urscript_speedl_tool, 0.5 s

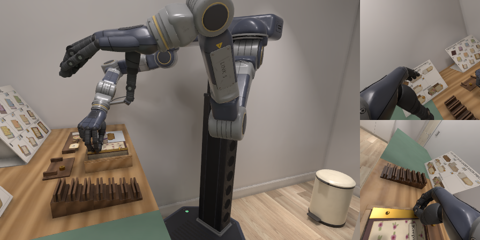R -294 289 677, -1 99 -11, -11 -11 -99, 0, tips 26 48 120, 24 56 124, 6 57 124, -10 42 56, -22 42 51. L -151 34 402, -47 87 17, 88 44 16, 96, tips 15 12 123, 21 -106 124, 4 -106 125, -13 -107 122, -28 -104 102. Base. Camera 371, 0 25 97, 100 -2 0

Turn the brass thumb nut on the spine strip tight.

speedl(in_tool([0.000, 0.000, 0.000, 0.00, 0.00, 0.00]), a=5) # right
rq_move(188) # right
set_thumb([-0.010, -0.037, 0.002]) # right
set_index([0.002, 0.022, 0.003]) # right
set_middle([0.000, 0.019, 0.002]) # right
set_ring([0.000, -0.004, 0.007]) # right
set_little([-0.001, 0.002, 0.005]) # right
speedl(in_tool([0.000, 0.001, -0.001, 0.00, 0.00, 0.00]), a=5) # left
rq_move(0) # left
set_thumb([0.000, 0.000, 0.000]) # left
set_index([0.000, 0.000, 0.000]) # left
set_middle([0.000, 0.000, 0.000]) # left
set_ring([0.000, 0.000, 0.000]) # left
set_little([0.000, 0.000, 0.000]) # left
set_base([0.000, 0.000, 0.000])
